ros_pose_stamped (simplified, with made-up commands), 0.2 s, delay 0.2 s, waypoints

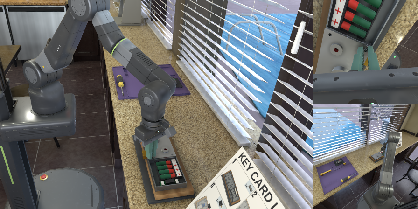R 436 -467 938, 0 0 -100, -87 -49 0, 8. Base. Camera 261 -1140 1544, 23 83 -51, 97 -24 5
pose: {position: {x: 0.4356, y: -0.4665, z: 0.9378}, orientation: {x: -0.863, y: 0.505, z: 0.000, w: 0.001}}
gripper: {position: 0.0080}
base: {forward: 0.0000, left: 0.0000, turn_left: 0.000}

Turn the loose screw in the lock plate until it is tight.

pose: {position: {x: 0.4362, y: -0.4666, z: 0.9376}, orientation: {x: -0.599, y: 0.800, z: 0.000, w: 0.001}}
gripper: {position: 0.0002}
base: {forward: -0.0005, left: -0.0001, turn_left: 0.000}
